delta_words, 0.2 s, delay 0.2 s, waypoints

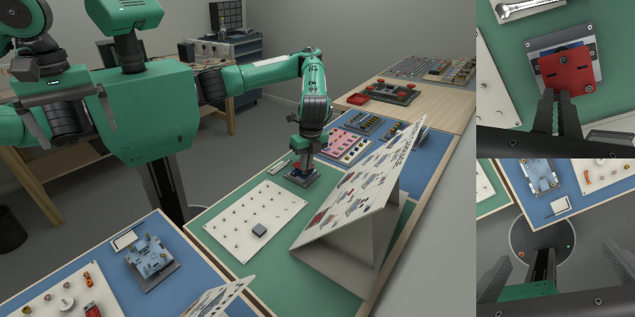R -328 215 419, 0 100 0, -85 0 -52, 110. L 201 489 634, 0 100 0, 95 0 33, 7. Camera 556, -3 58 82, 100 5 0

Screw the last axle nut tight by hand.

R right 0 L left 1 away 1 tipaway 0 open 7
